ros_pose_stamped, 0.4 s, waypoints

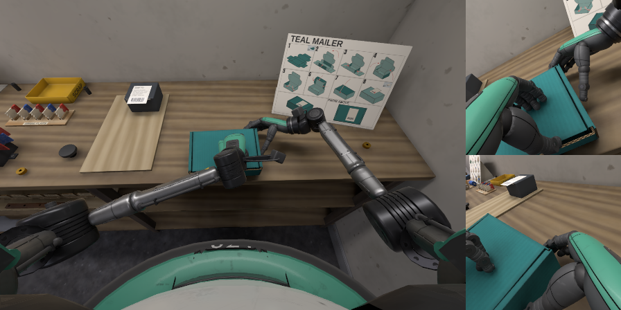R 501 -82 907, -38 66 -64, 87 50 0, 96, tips 15 -12 123, 21 104 125, 4 106 125, -13 107 122, -28 104 102. L 408 -38 948, 20 -17 -97, -98 -9 -19, 56, tips 17 -11 125, 21 -86 126, 4 -78 124, -13 -85 121, -28 -88 109. Base. Head -1 55. Camera 77 -1 1437, 57 -1 -82, -2 -100 0
right_pose: {position: {x: 0.5005, y: -0.0823, z: 0.9073}, orientation: {x: -0.454, y: -0.785, z: -0.211, w: 0.365}}
right_gripper: {position: 0.0960}
right_thumb: {thumb_x: 0.0154, thumb_y: -0.0123, thumb_z: 0.1229}
right_index: {index_x: 0.0212, index_y: 0.1041, index_z: 0.1247}
right_middle: {middle_x: 0.0038, middle_y: 0.1062, middle_z: 0.1254}
right_ring: {ring_x: -0.0125, ring_y: 0.1068, ring_z: 0.1219}
right_little: {little_x: -0.0280, little_y: 0.1040, little_z: 0.1024}
left_pose: {position: {x: 0.4078, y: -0.0377, z: 0.9481}, orientation: {x: -0.726, y: 0.675, z: -0.131, w: 0.006}}
left_gripper: {position: 0.0562}
left_thumb: {thumb_x: 0.0169, thumb_y: -0.0107, thumb_z: 0.1254}
left_index: {index_x: 0.0213, index_y: -0.0856, index_z: 0.1257}
left_middle: {middle_x: 0.0040, middle_y: -0.0782, middle_z: 0.1242}
left_ring: {ring_x: -0.0125, ring_y: -0.0849, ring_z: 0.1214}
left_little: {little_x: -0.0277, little_y: -0.0883, little_z: 0.1092}
base: {forward: 0.0000, left: 0.0000, turn_left: 0.000}
head: {pan: -0.020, tilt: 0.955}

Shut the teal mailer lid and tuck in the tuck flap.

right_pose: {position: {x: 0.5016, y: -0.0824, z: 0.9071}, orientation: {x: -0.455, y: -0.784, z: -0.212, w: 0.365}}
right_thumb: {thumb_x: 0.0153, thumb_y: -0.0121, thumb_z: 0.1231}
right_index: {index_x: 0.0212, index_y: 0.1054, index_z: 0.1242}
right_middle: {middle_x: 0.0039, middle_y: 0.1066, middle_z: 0.1254}
right_ring: {ring_x: -0.0125, ring_y: 0.1067, ring_z: 0.1220}
right_little: {little_x: -0.0281, little_y: 0.1046, little_z: 0.1024}
left_pose: {position: {x: 0.4036, y: -0.0365, z: 0.9316}, orientation: {x: -0.726, y: 0.677, z: -0.123, w: 0.004}}
left_gripper: {position: 0.0450}
left_thumb: {thumb_x: 0.0152, thumb_y: -0.0193, thumb_z: 0.1239}
left_index: {index_x: 0.0213, index_y: -0.0796, index_z: 0.1252}
left_middle: {middle_x: 0.0042, middle_y: -0.0796, middle_z: 0.1247}
left_ring: {ring_x: -0.0128, ring_y: -0.0812, ring_z: 0.1218}
left_little: {little_x: -0.0277, little_y: -0.0833, little_z: 0.1092}
base: {forward: 0.0001, left: -0.0002, turn_left: 0.000}
